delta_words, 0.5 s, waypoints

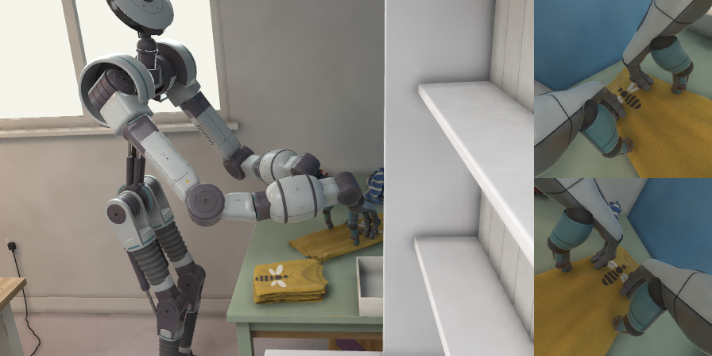R 271 872 1693, 0 100 -1, 70 1 72, 48, tips 21 24 153, 29 92 155, 6 92 154. L 207 871 1807, -1 100 -1, -98 -1 -17, 48, tips 21 -24 153, 30 -93 154, 6 -92 154. Base. Camera 1685, -2 35 94, 100 7 0

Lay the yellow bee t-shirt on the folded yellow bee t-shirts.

R down 7 tipaway 0t500500500i500500500m500500500 L right 1 down 9 away 1 tipaway 0 close 1t500500500i500500500m500500500 B500500500
